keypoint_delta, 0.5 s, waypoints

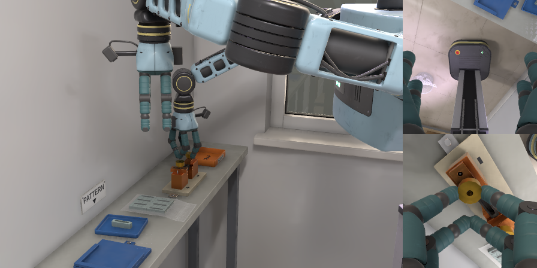R -48 532 1473, 0 100 0, 58 0 -82, 18, tips 18 -17 131, 19 17 131, -19 5 127, -19 -5 127. L -82 258 933, 0 100 0, -8 0 100, 112, tips 19 66 131, 19 -66 131, -19 -66 131, -19 66 131. Base. Camera 618, 0 30 95, 100 -1 0

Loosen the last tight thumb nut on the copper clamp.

R506499496482499500518499500t500493500i500507500m500510502r500490502 L501500500 B500500500
